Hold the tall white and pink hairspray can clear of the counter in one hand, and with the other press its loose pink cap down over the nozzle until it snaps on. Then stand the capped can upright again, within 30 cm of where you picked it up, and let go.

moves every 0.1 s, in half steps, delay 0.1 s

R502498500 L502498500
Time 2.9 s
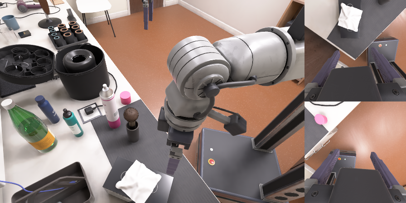C550 R494592447500600500522500597080e519529441 L511592288500600500522500597080e536529295

R498498498500498502500 L495498508500498502500
R492498495498494506500 L489498519500496506500
R481498489497488512500 L473496544497492516500
R469496482495480518500 L457494569496486524500
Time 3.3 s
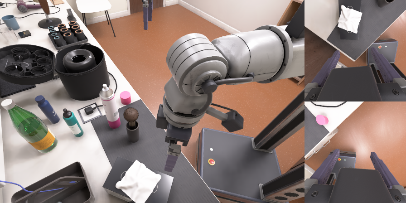C550 R493592447498600499520501598080e519529441 L510592290498600500520501598080e535529296

R462494473492474522500 L446490586496482530500
R460492469492472526500 L441486592496482532500
R462488467492472526500 L443482590496482534500
R464486465492472526500 L444478586496482534500
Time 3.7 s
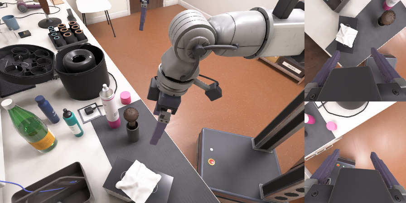C550 R486591441484598493503507600080e520529440 L499590307479598495509507599080e537529310

R466484464492472526500 L446474584496482534500
R467480460492470526500 L448470585496482534500
R469478458492470526500 L450468583496482534500
R473476458492472526500 L454464579498482534500
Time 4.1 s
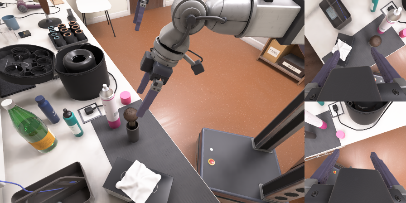C550 R479588434470594484482511598080e522529439 L489586323459590488494511599080e539529327

R475474456492472526500 L454460579498482534500
R477472454492472526500 L458458577496480534500
R481472453492472524500 L463456576496480532500
R485470453492472524500 L465452574496482532500
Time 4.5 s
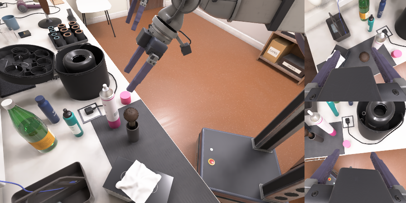C550 R474584426459587473462511592080e524529437 L480579338442579479479511597080e540529344

R487468451492472526500 L469448574496482534500
R489466451492472526500 L473446572496482534500
R493464451492472526500 L477444571496482534500
R496462450490470525500 L481442571496482534500
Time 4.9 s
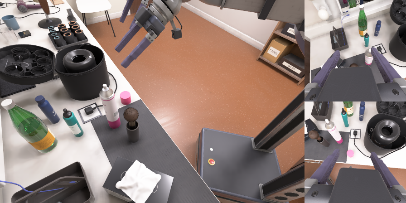C550 R472578416452578460444507582080e526529436 L474570352430564469465507593080e541529361

R499464452490472523500 L485444567496482532500
R503466456492476522500 L490448561496484528500
R504474466495482516500 L493458546496488522500
R504480476497488512500 L496470530499492516500
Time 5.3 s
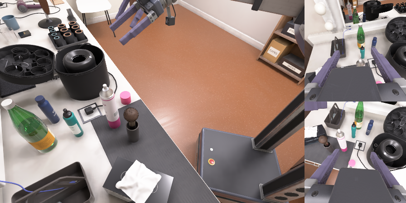C550 R471572407449568448430502571080e527529435 L471560365423549459454502589080e541529377

R503488486498492506500 L499482516499494510500
hold
hold
hold
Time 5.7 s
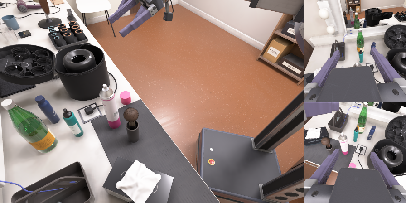C550 R472571405449566444426500567080e528529435 L471557368422544456451500587080e541529383

hold
hold
L502498498
hold
R502496498
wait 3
R500500500 L502500498
R500504500e500508500 L502506498e500508498
R502512500e500516500 L502514498e500516500
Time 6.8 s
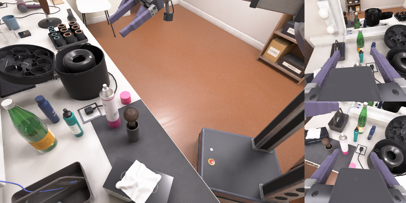C550 R472571405449566444426500568080e528529435 L471557368422544456451500587080e541529382

R502522500e502526500 L500522500e500526500
R502530500e502532500 L500530500e500532500
R500538500e500540500 L502538500e500540500
R500546498e500546498 L502546500e500546500
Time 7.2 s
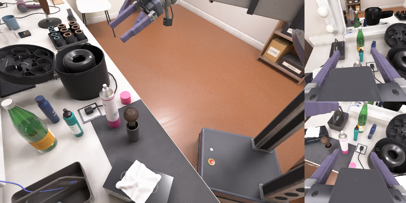C550 R472576405449566444426500568080e528533435 L471562368422544456451500587080e541533382

R502552498e498548498 L502552500e498548500
R502558498e498550496 L500560500e496550498
R502560500e496550498 L500560498e496550498
R500556500e498550498 L500558498e498550498
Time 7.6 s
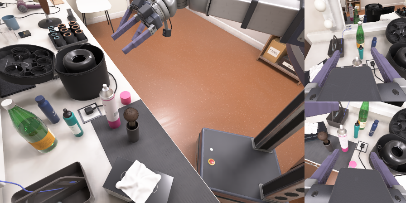C550 R472587405450567445426500568080e528545434 L471574368422545456451500587080e541545382

R500556500e498550498 L502556500e500550498
R502552500e500550500 L502552500e500550500
R502552500e500550500 L502552500e500550500
R502554500e500550498 L502554500e500550498
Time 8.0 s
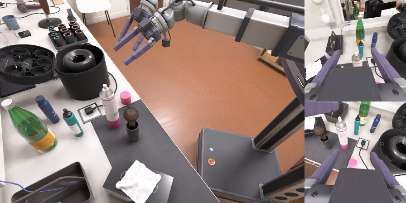C550 R472596405450567445426500568080e528553434 L471583368422545456451500587080e541553382

R500556498e498550498 L502556500e500550500
R500554498e498550498 L500554500e500550498
R502554498e500550498 L500554498e498550498
R502552500e502550500 L500552498e500550498
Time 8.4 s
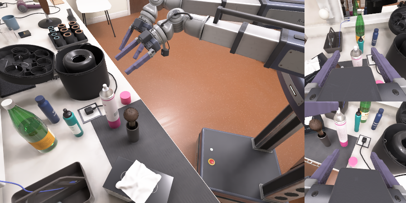C550 R472606405450567445426500568080e528563434 L471593368422546456451500587080e541563382

R502552500e500550500 L502552498e500550498
R500554500e500550500 L502554500e500550500
R500554500e498550500 L502554500e500550500
R500554500e500550500 L502554500e500550500
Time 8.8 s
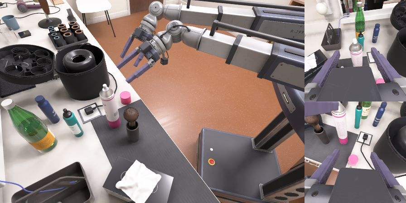C550 R472616405450567445426500568080e528573434 L471603368422545456451500587080e541573382

R502554500e500550500 L502554500e500550500
R502554500e500550500 L500554500e500550500
R502552500e500550500 L500552500e500550500
R500552498e500550500 L500552500e500550500
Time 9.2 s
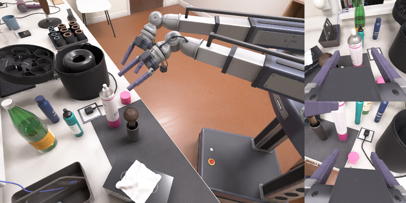C550 R472627405450567445426500567080e528585434 L471614368422545456451500587080e541585382

R500554498e500550498 L502554498e500550498
R500556498e498550498 L502556498e500550498
R502552500e500550500 L502552498e500550498
R502554500e500550500 L500554500e500550500
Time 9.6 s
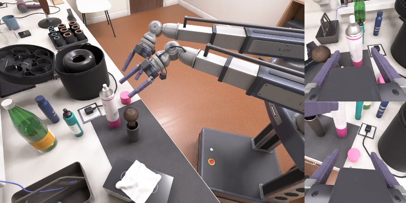C550 R472636405450567445426500568080e528593434 L471623368422546456451500587080e541593382

R502552500e502550500 L500552500e500550500
R500554500e500550500 L500554500e498550500
R500554500e500550500 L502554500e500550500
R500552500e500550500 L502552500e500550500
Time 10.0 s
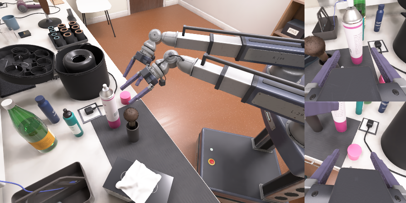C550 R472646405450567445426500568080e528603434 L471633368422545456451500587080e541603382

R502548500e502550500 L502548500e502550500
R502542500e504550502 L500542500e502550500
R502534500e504542502 L500534500e502542500
R500524500e502528500 L500524500e502528500
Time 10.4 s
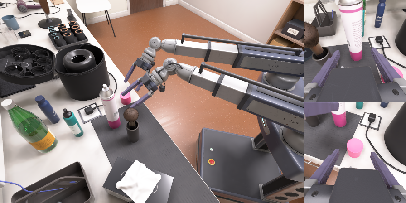C550 R472655405449566444426500567080e528613434 L471642368422544456451500587080e541613382

R500512498e500516500 L502514500e500516500
hold
hold
hold
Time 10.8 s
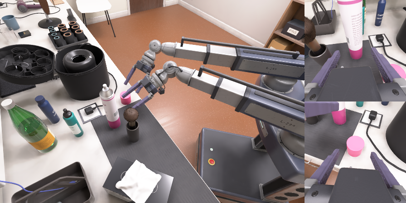C550 R472658405449565444426500567080e528617435 L471645368422544456451500587080e541617383

R502498500
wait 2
R494506494504500498500 L489498491
R487516485509500493500 L475498482500498500500
R478530474515500487500 L454498471500494500500
R472538466519500481500 L441498462500492500500
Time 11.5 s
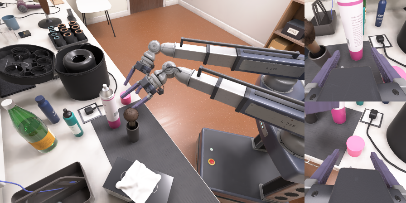C550 R471660404450568446426500568080e526617433 L469644366422544456451500587080e539617382

R470542464521500481500 L433496457498492500500
R472538466521500481500 L437496457498492502500
R478530474519500483500 L446496466500494502500
R483522481515500487500 L458496473500496500500
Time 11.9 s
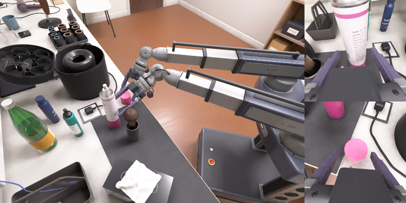C550 R465668397460581457426500568080e513617420 L455644358425543451446500584080e524617378

R489514485511500491500 L473496482500496500500
R495508492506500494500 L483496487
R498502496 L492496493
hold
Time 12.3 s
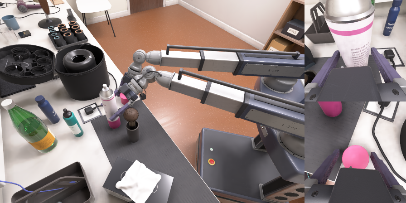C550 R463671394465586462426500568080e509617416 L450644355426543449444500583080e520617377

hold
R502498500500500500470 L502496502500500500460
hold
hold
R500498500
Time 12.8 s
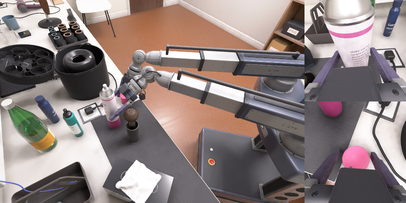C550 R463671394466586463426500568080e509617416 L450644355426543449444500583068e519617377

hold
hold
hold
hold
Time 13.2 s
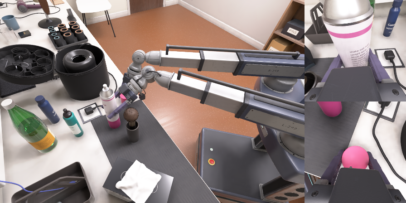C550 R462671394466586463426500568055e509617416 L450644355426543449444500583055e519617377

hold
hold
hold
R502498500500500500496
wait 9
R500494498 L502494500
R500484498e500486500 L502484500e500486500
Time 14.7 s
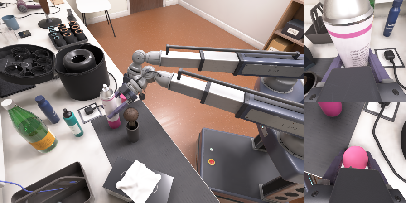C550 R463671394466586463426500568052e509617416 L450644355426543449444500583055e519617377

R500470500e500472500 L502468500e500472500
R502452500e502460502 L502452500e502460500
R502440500e506452504 L502438500e504452502
R502432500e508448507 L502430500e504448502
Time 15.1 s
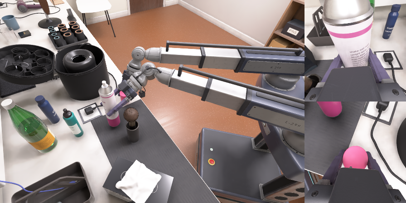C550 R462665394466586462426500567052e509612416 L450638355426543449444500583055e519612377

R502434500e506450504 L502434500e504450502
R502436500e504450502 L502438500e502450500
R502438498e502450500 L502440500e502450500
R502440500e500450500 L502440500e502450500
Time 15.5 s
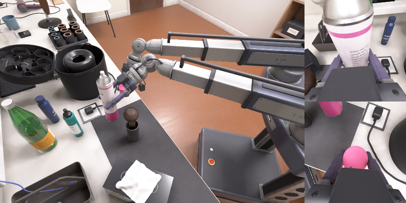C550 R462653394465585461426500567052e510600417 L450626355425542449444500583055e520600377

R502438500e500450500 L502440500e502450500
R502440500e500450500 L502442500e500450500
R502442500e498450498 L502446500e500450500
R500450498e494450496 L502452500e498450498
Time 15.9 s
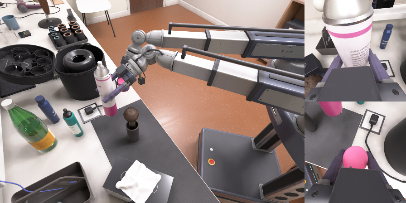C550 R462645394465585461426500568052e510592417 L450617355425542449444500583055e520592377

R500462498e494462494 L502464498e498462498
hold
L502494500
hold
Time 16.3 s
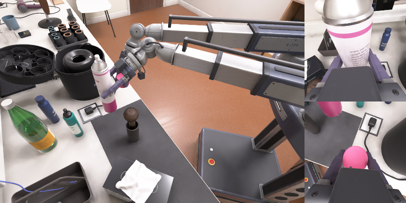C550 R462639394466586463426500568052e509585416 L450612355426543449444500583055e519585377

hold
hold
R502494504498498500500 L500496506498504498500
R499492510494498502500 L497498514496510496500
R497486518488496501500 L490502525493518491500
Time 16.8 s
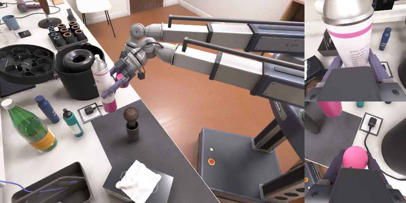C550 R462639395466586462426501567052e509585417 L449612355425543450445501583055e519585377

R496480524482496503500 L487504537489526489500
R494474530478494502500 L485506545485532485500
R496472532478494502500 L489508547485534485500
R496472532478494502500 L491510545485532485500
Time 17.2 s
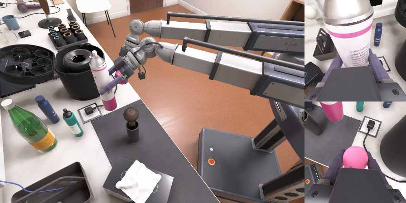C550 R461636399466581453424506565052e507585425 L447613361421545458458511590055e519585378

R498470532478492502500 L493512546487532485500
R496468534478492502500 L495512546485532485500
R498468532480494503500 L497514546485532485500
R498466532480494503500 L501516546485532485500
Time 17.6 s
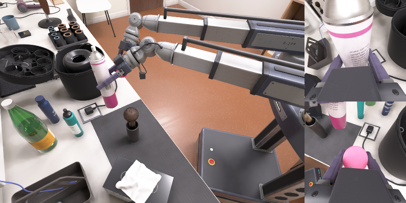C550 R460631405468573440421514560052e505585437 L445616370418550471480523595055e519585378

R500466534480494503500 L503516546487532485500
R499464536478494502500 L507516545487532485500
R499462536478494502500 L507518543487532485500
R500462534478494502500 L511518541485532485500
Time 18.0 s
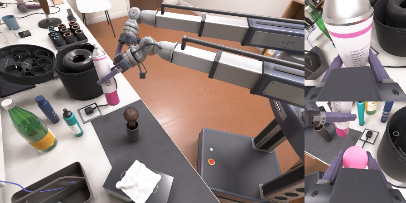C550 R460625412469564429419521554052e503585449 L445620379419556483503533594055e519585380

R501462536480492503500 L513520541485532485500
R501462536480492503500 L517520541485532485500
R503460538480494503500 L517520539485532485500
R503458536480494503500 L521520538487532485500
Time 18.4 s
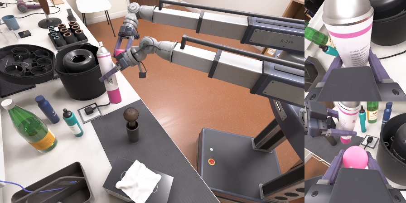C550 R459618419472553420416527547052e501585461 L447624387422562494527541587055e518585381

R503458536480494503500 L524520536487534485500
R503458536480494503500 L526520534485532485500
R505458536480494503500 L526522530485532485500
R506458534480494503500 L528522530485532485500
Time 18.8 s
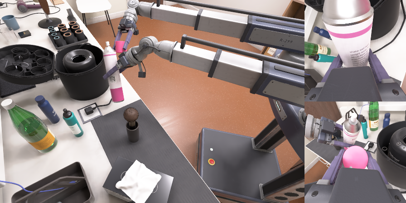C550 R460610427475540412414532539052e499585474 L451629395429570505551546573055e518585382

R506458532480494503500 L530520526485532485500
R508458529482494503500 L534520524485532485500
R510462523482494503500 L534520522487532485500
R512470505488494503500 L531516518489528487500
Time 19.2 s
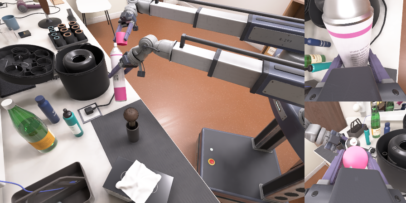C550 R460604433478530407412534532052e498585480 L456633400437577511567547557055e518585382

R511478491492496503500 L523512512491520489500
R509488481 L516506505492512493500
R508494478 L510502501496506496500
hold
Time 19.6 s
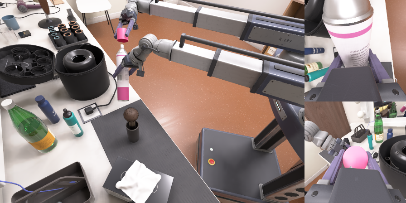C550 R462600433480524405410535528052e498585481 L461636403445582515578545543055e518585383

hold
R502498498
hold
hold
R502498498
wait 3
R502502494502500500492 L502496502
R503506488504502502500 L500494506504502502500
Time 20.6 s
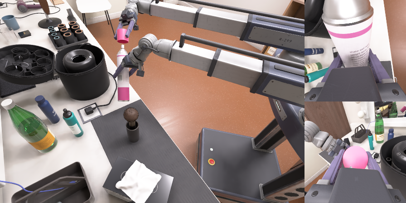C550 R463600431480524405410535528052e498585480 L461637403446583515579544543055e518585383

R502512478508502503500 L499490514506502502500
R502516472510504503500 L499490518510502503500
R502518474510502503500 L499490518510502503500
R503514480508502503500 L499492514508502503500
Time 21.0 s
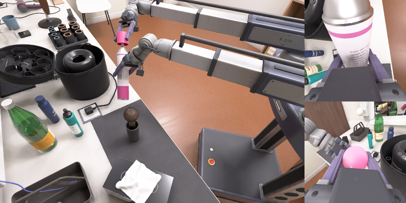C550 R463603427478529407410532531053e500585474 L460636406445581519579543544055e518585383

R503510486506502500500 L499492510506502502500
R503508486506502500500 L501492510506500500500
R503508488506502500500 L501492510506500500500
R501508488506500502500 L501492510506502500500
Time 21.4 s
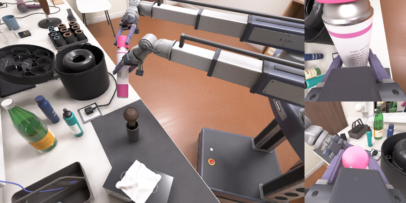C550 R463605424477532408411530533055e500585472 L460635408444580523579543545055e518585383

R501506490506500502500 L501492508
R503506490 L501492508504500502500
hold
hold
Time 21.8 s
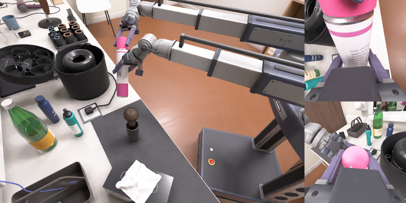C550 R463606424476534409410528534056e501585471 L460634409444579525579542545055e518585383

L503496508504500500500
hold
hold
hold
R503500492502500500500 L504498502502500500500
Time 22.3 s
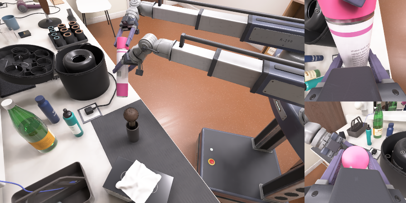C550 R463607424476534409411529534056e501585471 L460634409444579525579542545055e518585383

R502498494500500500500 L504498500500498500500
R500496496 L504500498
R500494498498500500500 L504498498498498498500
hold
L502498498
